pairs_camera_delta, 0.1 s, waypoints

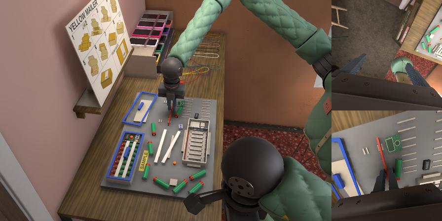R 27 -14 1239, 2 75 67, 98 10 -14, 10. L 129 237 542, 2 74 67, 4 -67 74, 110. Camera 865, -2 -74 -67

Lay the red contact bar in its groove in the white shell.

R: position x=+0 y=+3 z=+3 rotation rx=-0.2 ry=+0.3 rz=-0.3 | L: position x=+0 y=+0 z=+0 rotation rx=-0.1 ry=+0.0 rz=+0.0
